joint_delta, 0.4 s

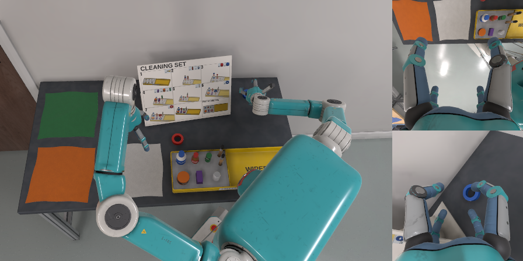R joints 6 57 -28 115 -2 -86 -86, 429 -507 904, 53 -60 -59, -35 48 -80, 68, tips 0 -41 123, 41 0 123, 0 41 123, -41 0 123. L joints 106 45 -61 70 -75 115 -36, 491 174 1302, 0 0 -100, 0 -100 0, 126, tips 0 73 123, 73 0 123, 0 -73 123, -73 0 123. Torso joints 522. Base. Camera 87 436 2167, 27 -41 -87, -75 -66 8

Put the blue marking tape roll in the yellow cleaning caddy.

R550456554427612434514505t500497500i502500500m500502500r498500500
